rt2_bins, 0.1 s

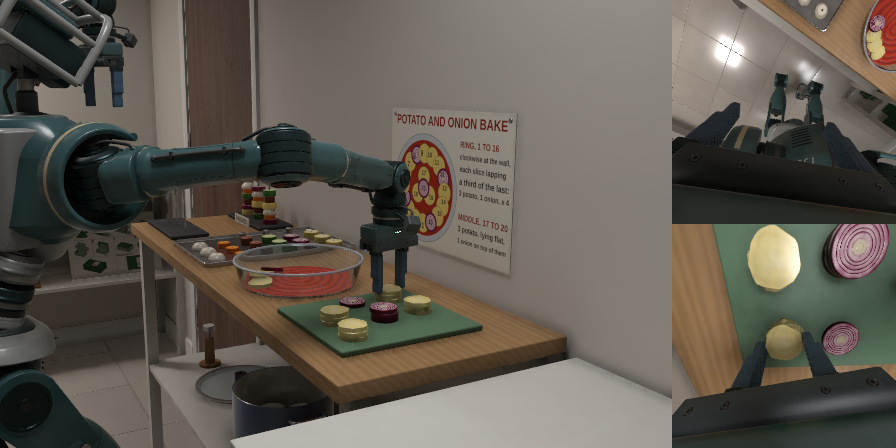R 512 -451 43, 0 -1 -100, -99 11 0, 47. L 252 142 389, 0 0 -100, 0 -100 0, 110. Base. Camera -504 -1318 420, 70 69 -19, 70 -71 0

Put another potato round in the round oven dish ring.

0 128 129 135 128 128 128 151 128 128 128 128 128 128 0 128 128 128
